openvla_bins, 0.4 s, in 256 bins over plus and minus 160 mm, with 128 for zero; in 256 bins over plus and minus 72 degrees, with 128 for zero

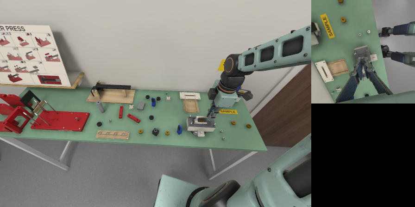R 261 58 627, 0 64 77, -7 77 -64, 7. Base. Camera 653, 0 -64 -77

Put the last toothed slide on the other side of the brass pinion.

129 129 130 128 128 128 0 128 128 128
